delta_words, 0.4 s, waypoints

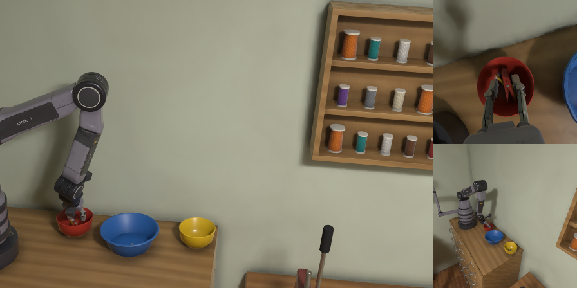R -366 984 1489, -7 82 56, 99 11 -4, 27. Camera 1042, 2 44 90, 100 -5 0

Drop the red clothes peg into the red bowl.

R right 21 up 63 tipright 7 open 42
